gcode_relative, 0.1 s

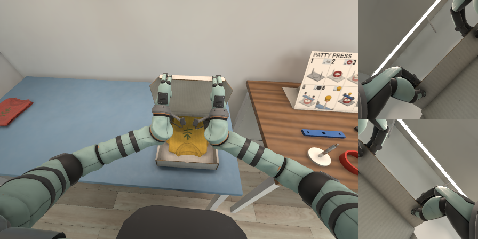R 556 -83 358, 100 0 -7, 7 0 100, 0, tips 14 38 104, 18 48 104, 6 48 105. L 554 88 361, 100 0 -6, -6 0 -100, 0, tips 13 -35 104, 19 -45 105, 4 -45 105. Base. Head 5 50. Camera 75 6 715, 63 6 -78, 9 -100 0

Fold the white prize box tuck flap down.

T1 M100 (thumb) 0.6 -2.8 1.2
T2 M100 (thumb) 0.0 3.2 2.1
T2 M100 (index) 0.5 -0.7 0.9
T2 M100 (middle) 0.0 -0.8 0.9
